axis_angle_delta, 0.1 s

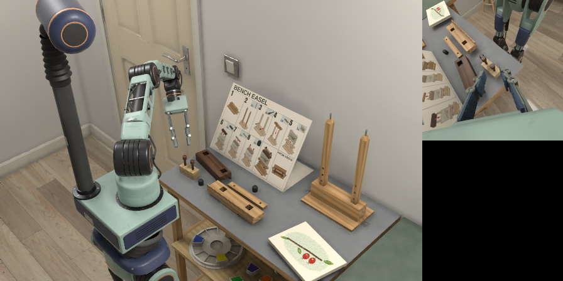R 428 284 125, -34 -58 -74, -87 50 0, 40. Base. Camera -599 -1084 1350, 53 61 -58, 74 -68 -4

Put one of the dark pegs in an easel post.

position: -0.2 -0.3 -0.3
base: 0.0 0.0 0.0
